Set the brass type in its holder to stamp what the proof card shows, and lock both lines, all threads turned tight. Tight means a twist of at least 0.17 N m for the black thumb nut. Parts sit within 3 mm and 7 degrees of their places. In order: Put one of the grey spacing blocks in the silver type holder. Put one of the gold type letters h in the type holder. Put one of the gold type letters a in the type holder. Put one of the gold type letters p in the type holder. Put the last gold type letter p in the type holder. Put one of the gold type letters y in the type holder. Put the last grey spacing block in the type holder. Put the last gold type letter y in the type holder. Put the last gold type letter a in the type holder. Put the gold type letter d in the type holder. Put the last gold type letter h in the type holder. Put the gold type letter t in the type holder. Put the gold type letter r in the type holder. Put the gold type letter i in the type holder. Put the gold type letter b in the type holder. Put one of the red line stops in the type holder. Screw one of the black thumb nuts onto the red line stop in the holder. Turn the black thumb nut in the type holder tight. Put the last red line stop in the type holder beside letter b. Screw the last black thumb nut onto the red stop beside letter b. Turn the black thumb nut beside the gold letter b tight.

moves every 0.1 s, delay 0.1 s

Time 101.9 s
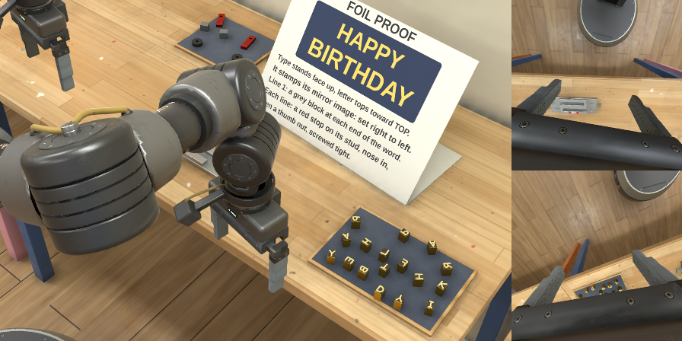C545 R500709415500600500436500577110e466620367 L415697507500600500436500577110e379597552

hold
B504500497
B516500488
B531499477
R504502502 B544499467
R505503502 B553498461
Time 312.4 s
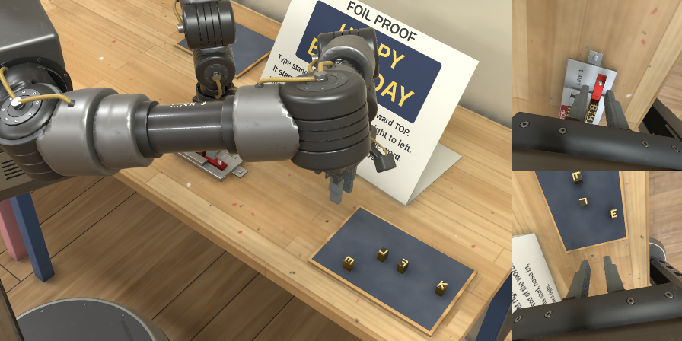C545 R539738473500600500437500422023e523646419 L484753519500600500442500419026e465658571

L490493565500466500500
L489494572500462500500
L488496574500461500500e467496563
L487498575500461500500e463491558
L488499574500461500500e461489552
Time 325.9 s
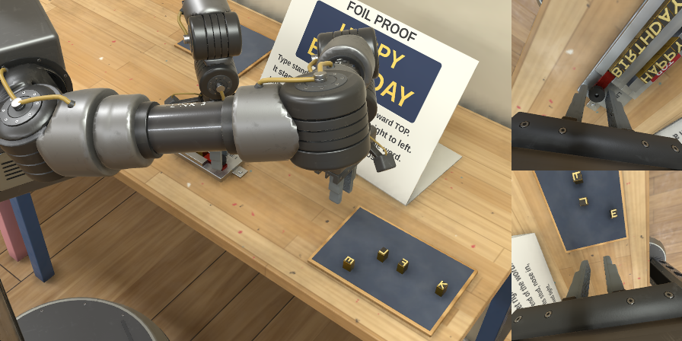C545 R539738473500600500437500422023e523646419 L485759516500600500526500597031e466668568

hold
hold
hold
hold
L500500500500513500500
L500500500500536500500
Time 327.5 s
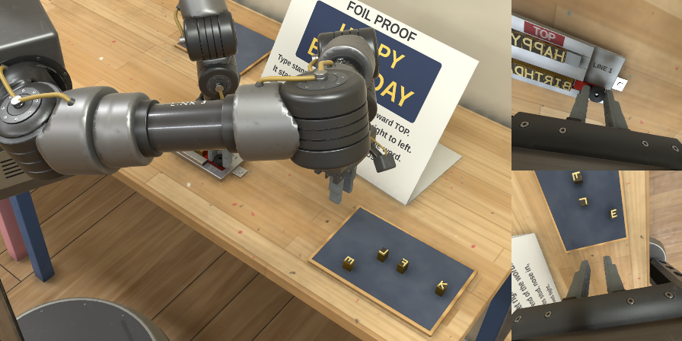C545 R539738473500600500437500422023e523646419 L485759516499600500579500438024e466655563

L500500501500564499500e500501501
L500500501500565500500e500501502
L500500501500565500500e500501502
L500500501500566500500e500499501
L500500501500565500500e500501502
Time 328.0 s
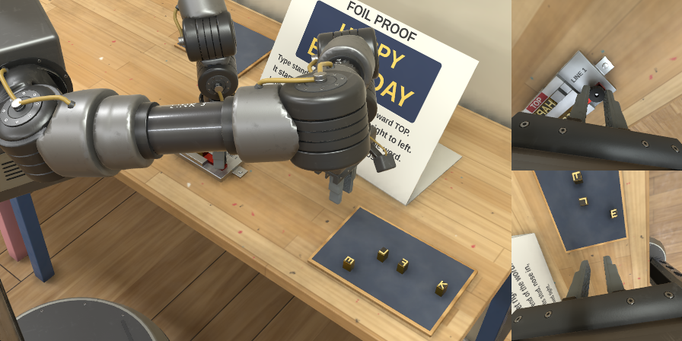C545 R539738473500600500437500422023e523646419 L485759516500600500480500402024e466655563

L500500501500565500500e500500501
L500500501500564500500e500500502
L500500501500565500500e500499499
L500500501500565500500e500499499
L500500501500566500500e500501500
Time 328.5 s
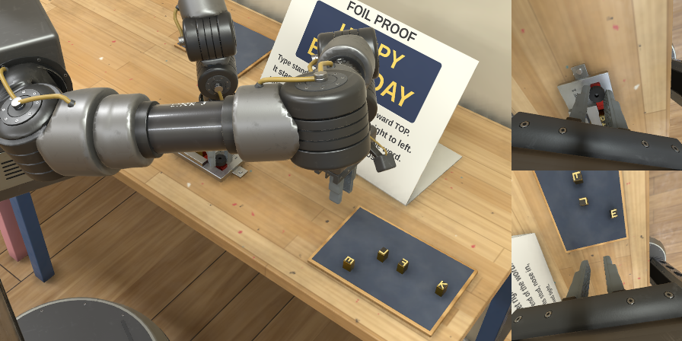C545 R539738473500600500437500422023e523646419 L485759516500600500404500474024e466655563

L500500501500565500500e500499499
L500500501500565500500
L500500501500552500500
L500500501500528500500
hold
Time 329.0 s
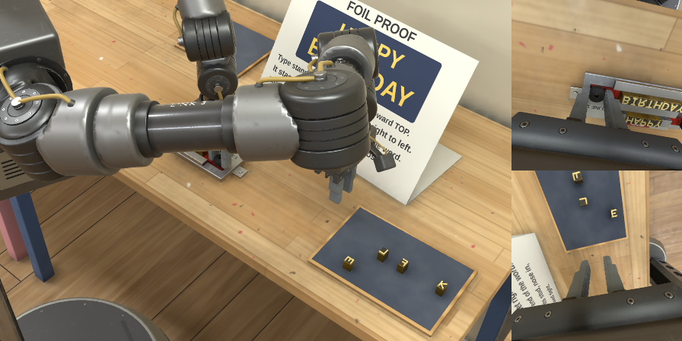C545 R539738473500600500437500422023e523646419 L485759516500600500430500572024e466652561

hold
hold
L500500501500500500510
L500500501500500500507
hold
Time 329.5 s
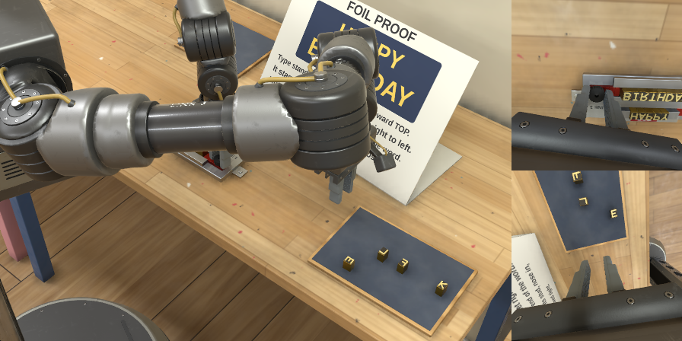C545 R539738473500600500437500422023e523646419 L485759516500600500436500577027e466652561

hold
L499500500500496500500
L499500499500475500500
L500500499500452500500
L501499500500439499500
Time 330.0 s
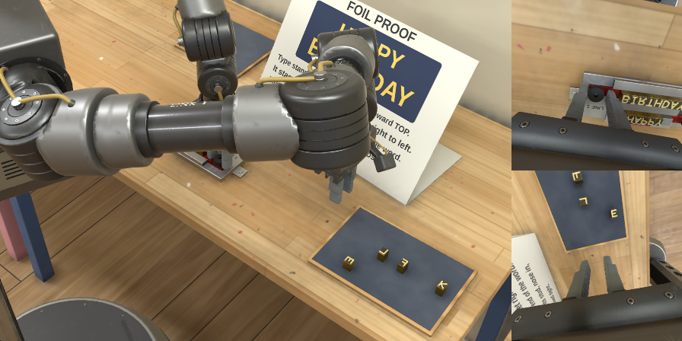C545 R539738473500600500437500422023e523646419 L485759516499600500422500562031e466653562

L500500500500435499500
L499500500500435500500
L499500500500435500500
L500500500500435500500
L500500500500435500500
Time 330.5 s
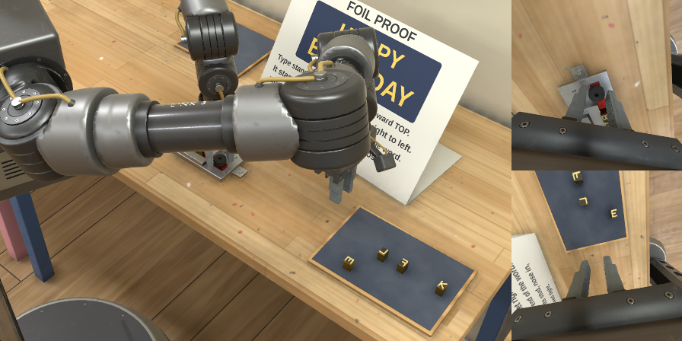C545 R539738473500600500437500422023e523646419 L485759516500600500409500459031e466661566

Re500500501 L500500500500434500500e500509502
Re500500501 L500500500500434500500e500503499
Re500500501 L500500500500436500500e500499498
Re500500501 L499500500500436500500e500500499
L499500500500436500500
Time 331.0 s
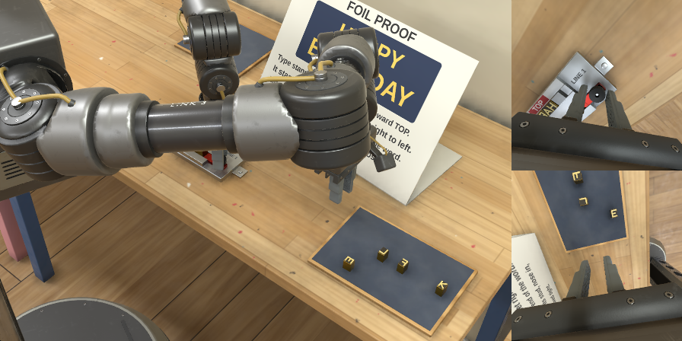C545 R539738473500600500437500422023e523646419 L485759516500600500496500400031e466665568

L500500500500435500500e500501500
L500500500500436500500e501500500
Re500500501 L500499500500434500500e500495497
L499500499500434500500e500502500
L500500500500435500500e500498499
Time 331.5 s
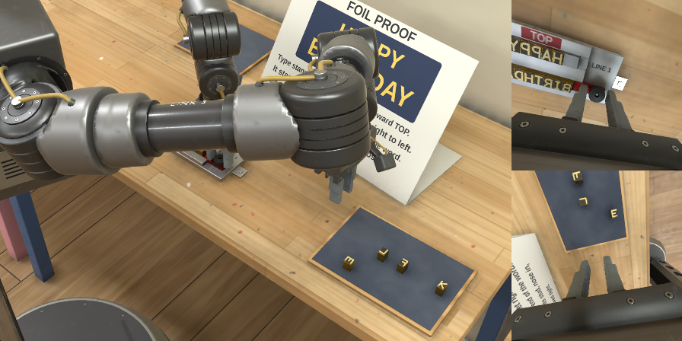C545 R539738473500600500437500422023e523646419 L485759516500600500588500452031e466666568

L500500500500435500500e501502501
L500499501500435500500e500498500
L499500500500435500500e500501500
Re500500500 L500500500500435500500e500497499
L500500500500436500500
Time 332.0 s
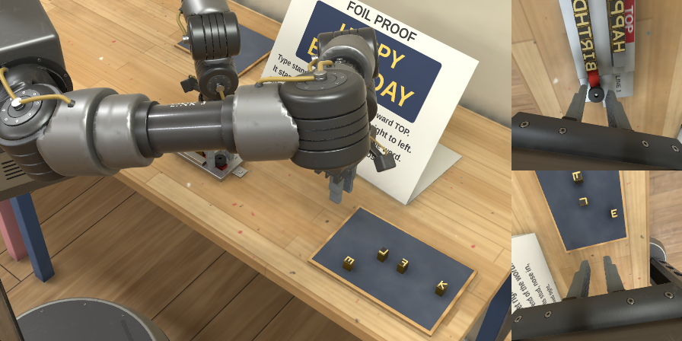C545 R539738473500600500437500422023e523646419 L485759516500600500582500558031e466665568

L500499500500439500500e500507502
L499500500500460500500
L500500500500483500500
hold
hold
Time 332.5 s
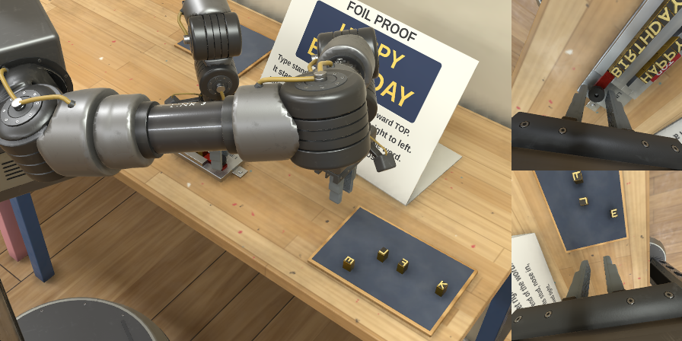C545 R539738473500600500437500422023e523646419 L485759516500600500526500597031e466668568

hold
L500500500500500500469
hold
hold
hold
hold
